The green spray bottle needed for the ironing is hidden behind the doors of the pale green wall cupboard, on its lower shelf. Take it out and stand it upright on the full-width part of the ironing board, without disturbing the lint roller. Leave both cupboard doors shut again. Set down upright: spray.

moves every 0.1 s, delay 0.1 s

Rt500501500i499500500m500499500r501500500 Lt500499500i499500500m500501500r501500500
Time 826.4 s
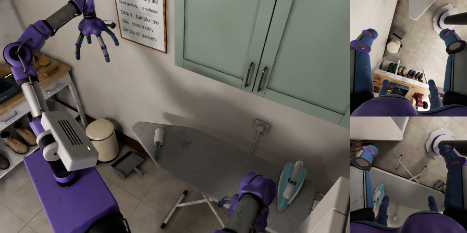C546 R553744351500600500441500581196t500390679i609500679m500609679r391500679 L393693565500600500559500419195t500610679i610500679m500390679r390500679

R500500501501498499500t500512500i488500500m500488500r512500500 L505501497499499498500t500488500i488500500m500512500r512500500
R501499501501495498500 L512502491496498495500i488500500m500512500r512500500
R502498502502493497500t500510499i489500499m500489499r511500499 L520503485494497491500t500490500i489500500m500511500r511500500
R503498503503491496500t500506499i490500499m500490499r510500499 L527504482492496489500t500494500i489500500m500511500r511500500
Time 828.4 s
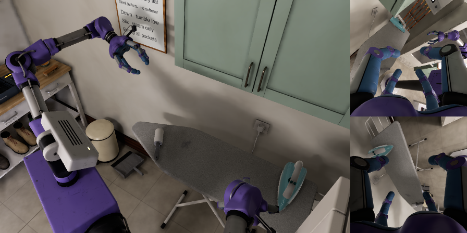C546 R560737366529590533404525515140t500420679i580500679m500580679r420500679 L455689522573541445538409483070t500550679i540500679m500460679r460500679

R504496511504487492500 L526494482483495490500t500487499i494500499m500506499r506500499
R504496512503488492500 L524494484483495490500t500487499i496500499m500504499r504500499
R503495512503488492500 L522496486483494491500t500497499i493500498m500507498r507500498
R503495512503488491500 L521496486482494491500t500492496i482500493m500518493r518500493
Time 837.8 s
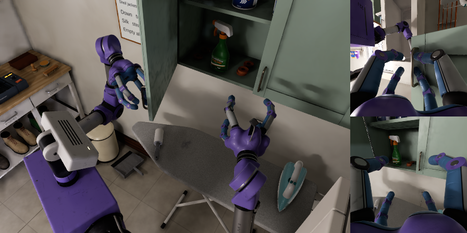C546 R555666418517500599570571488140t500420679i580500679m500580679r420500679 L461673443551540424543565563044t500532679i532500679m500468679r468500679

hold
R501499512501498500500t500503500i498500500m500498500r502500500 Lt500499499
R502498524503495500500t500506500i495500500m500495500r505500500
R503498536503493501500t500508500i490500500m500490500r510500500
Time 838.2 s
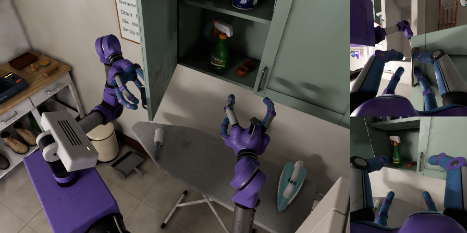C546 R555666423513498599570571492135t500423679i578500679m500578679r422500679 L461673443551540424543565563044t500532679i532500679m500468679r468500679

R502497540503493501500t500503500i496500500m500496500r504500500
R500496547503493501500t500504500i495500500m500495500r505500500
R500495553502493500500t500504500i495500500m500495500r505500500
R498496556501493500500t500505500
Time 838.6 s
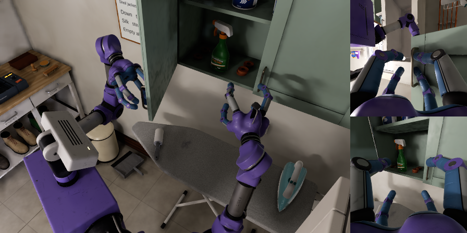C546 R556664442502494600570572503122t500429679i571500679m500571679r429500679 L461673443551540424543565563044t500532679i532500679m500468679r468500679

R497497556500494500500t500509499i486500498m500486498r514500498
R496497555499495500500t500501500i499500500m500499500r501500500
R494497555498495499500
R493498555498496499500
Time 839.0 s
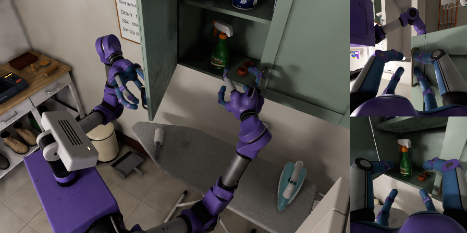C546 R553663466492496600570571509113t500433679i565500679m500565679r435500679 L461673443551540424543565563044t500532679i532500679m500468679r468500679

R493499554497496499500
R493501551497497499500
R494502546497499499500
R496503537
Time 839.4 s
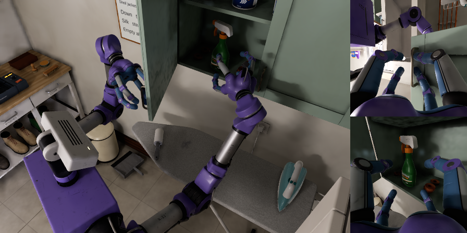C546 R549664488487500599570571509116t500432679i567500679m500567679r433500679 L461673443551540424543565563044t500532679i532500679m500468679r468500679

R498502528
R500502517 Lt500500501
hold
hold
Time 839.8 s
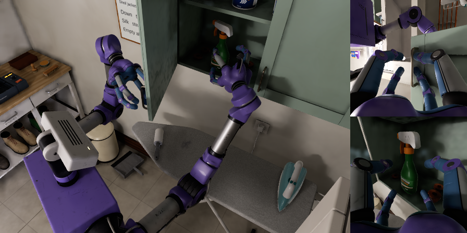C546 R549664497487500599570570509116t500432679i567500679m500567679r433500679 L461673443551540424543565563044t500532680i532500679m500468679r468500679

hold
Lt500500499
hold
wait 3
R497499507501499501500
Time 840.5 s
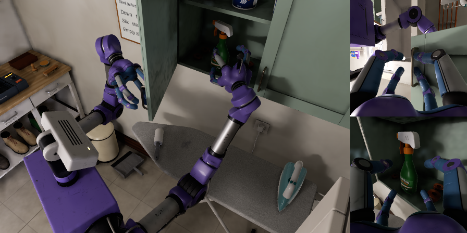C546 R549664497488500599570571509116t500432679i567500679m500567679r433500679 L461673443551540424543565563044t500532679i532500679m500468679r468500679

R493499515
R492499523
R494500526
R498501526
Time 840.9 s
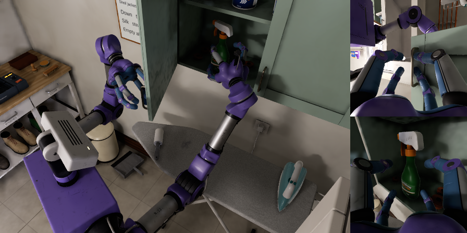C546 R546664505487499599570571510116t500432679i567500679m500567679r433500679 L461673443551540424543565563044t500532679i532500679m500468679r468500679

R501502523
R504502518500501500500
R505502513499502499500
R505502511
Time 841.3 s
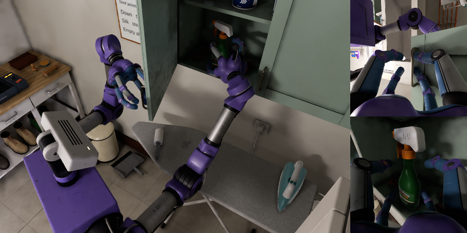C546 R547665513488500599570571509116t500432679i567500679m500567679r433500679 L461673443551540424543565563044t500532679i532500679m500468679r468500679

R504501511
R504500511
R503500511
R504500511
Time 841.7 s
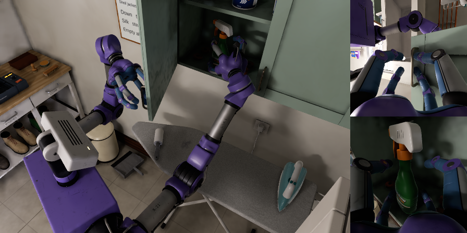C546 R549665518488501599570571508116t500432679i567500679m500567679r432499679 L461673443551540424543565563044t500532679i532500679m500468679r468500679

R505500510
R505500508
R505500507501502500500r501501500
R505500505
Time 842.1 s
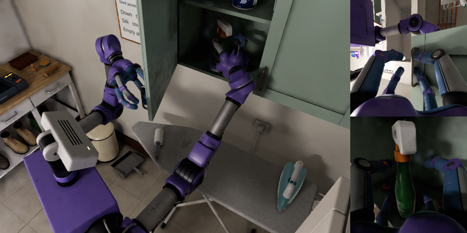C546 R551665522489500599570571508116t500432679i567500679m500567679r431499679 L461673443551540424543565563044t500532679i532500679m500468679r468500679

R503500503500501500500r502502500
R501500499
R498500495500499500500
R496500492500498500500
